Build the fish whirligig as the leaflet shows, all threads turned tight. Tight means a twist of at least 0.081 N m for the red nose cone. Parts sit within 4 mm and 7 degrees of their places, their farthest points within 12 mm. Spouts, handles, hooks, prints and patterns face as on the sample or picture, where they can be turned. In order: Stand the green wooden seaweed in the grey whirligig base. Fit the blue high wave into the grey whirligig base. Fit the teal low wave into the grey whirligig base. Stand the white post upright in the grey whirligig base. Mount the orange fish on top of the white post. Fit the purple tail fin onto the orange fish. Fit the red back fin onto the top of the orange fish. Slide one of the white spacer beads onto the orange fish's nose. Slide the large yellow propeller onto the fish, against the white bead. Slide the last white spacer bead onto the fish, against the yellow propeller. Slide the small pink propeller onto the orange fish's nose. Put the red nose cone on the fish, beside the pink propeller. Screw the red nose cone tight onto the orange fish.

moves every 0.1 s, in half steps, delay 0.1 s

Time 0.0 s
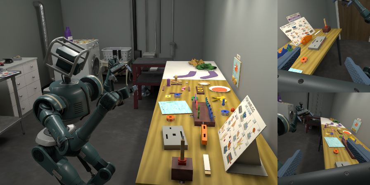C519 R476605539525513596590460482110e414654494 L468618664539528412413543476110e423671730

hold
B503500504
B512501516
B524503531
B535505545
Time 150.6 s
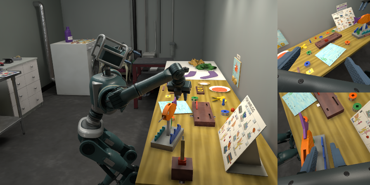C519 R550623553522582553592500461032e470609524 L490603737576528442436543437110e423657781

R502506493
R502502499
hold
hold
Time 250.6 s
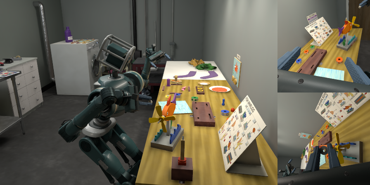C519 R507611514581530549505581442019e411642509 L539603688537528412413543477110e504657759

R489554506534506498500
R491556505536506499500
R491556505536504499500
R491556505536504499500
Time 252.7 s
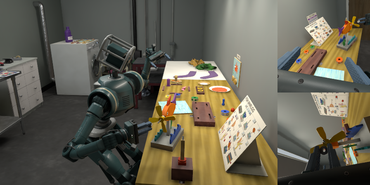C519 R507643520587491548506599509019e404683531 L539603688537528412413543477110e504657759

R525498495498498501500
R525498495
R523498497
R517498502
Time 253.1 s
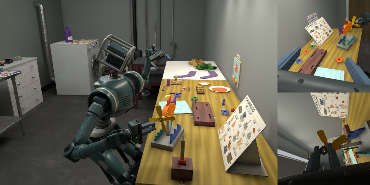C519 R512642519587491549505599509019e407681527 L539603688537528412413543477110e504657759

R512498505
R509500508
R506500508
R506500511
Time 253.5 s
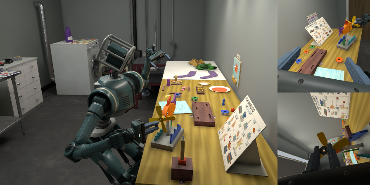C519 R515642520587491549505599509019e408680525 L539603688537528412413543477110e504657759

R505500512
R505500509
R505500509
R505500509
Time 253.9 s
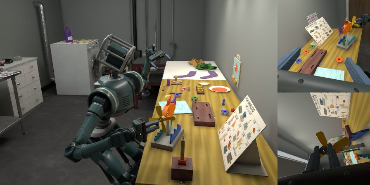C519 R516642522587491549505599509019e408680525 L539603688537528412413543477110e504657759

R504502507
R502502506
R502502506
R502500506
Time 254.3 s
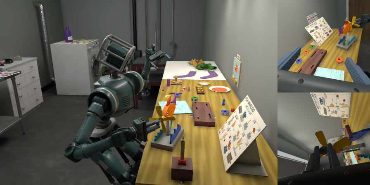C519 R517642524587491549505599509019e408680526 L539603687537528412413543477110e504657759

R501500504
hold
hold
R501500502497500500500
R501500502494502502500
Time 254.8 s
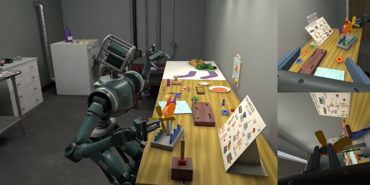C519 R518642525587491549505599509019e408680526 L539603688537528412413543477110e504657759

R501500504491502505500
R501498504488502505500
R504498505491502505500
R505500506494502502500
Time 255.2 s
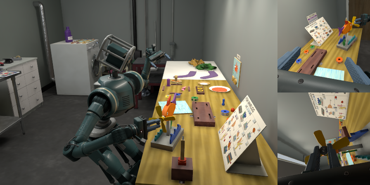C519 R518642526588498548502600501019e407678524 L539603688537528412413543477110e504657759

R505500509
R505500509498500501500
R505500509
R504500507
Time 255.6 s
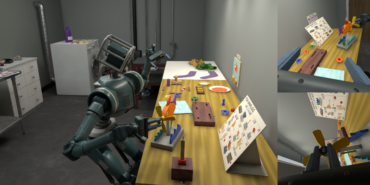C519 R519642528588500547501600499019e407676523 L539603688537528412413543477110e504657759

R504500507
R505500509
R506498511
R505498509500498500500
